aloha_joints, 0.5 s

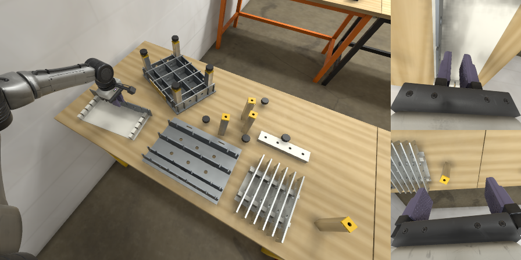R joints -32 127 15 102 119 -64 20, 481 -450 310, 0 0 -100, 0 -100 0, 94. L joints 90 62 -117 72 99 -64 -82, 539 541 106, 0 0 -100, -100 0 0, 18. Torso joints 374. Base. Head 23 60. Camera 221 26 707, 46 19 -87, 39 -92 0
[1.563, 1.078, -2.040, 1.251, 1.731, -1.119, -1.434, 0.19, -0.565, 2.223, 0.258, 1.772, 2.073, -1.113, 0.352, 1.00, 0.374, 0.000, 0.000, 0.000, 0.401, 1.051]

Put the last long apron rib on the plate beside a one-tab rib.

[1.479, 0.995, -1.965, 0.902, 1.833, -1.174, -1.689, 0.20, -0.565, 2.222, 0.258, 1.772, 2.073, -1.114, 0.352, 1.00, 0.374, 0.000, 0.000, 0.000, 0.401, 1.051]
